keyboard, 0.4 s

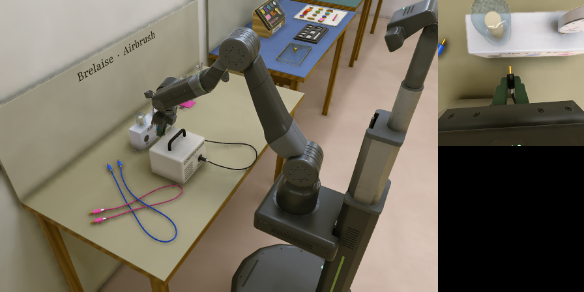R -228 921 1220, -25 96 14, 44 -2 90, 12. Base. Camera 998, 0 63 78, 100 -1 0

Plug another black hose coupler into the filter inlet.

> a21 f21 s21 k1 e3 x12
